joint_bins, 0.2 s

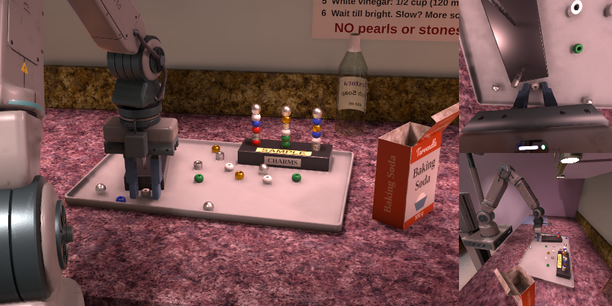R joints -17 30 -23 116 18 38 -19, 510 -8 18, 0 0 -100, 4 -100 0, 26. Torso joints 543. Base. Camera -440 -298 494, 91 14 -39, 15 -99 -1

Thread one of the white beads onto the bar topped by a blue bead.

128 128 128 128 128 128 128 27 128 128 128 128
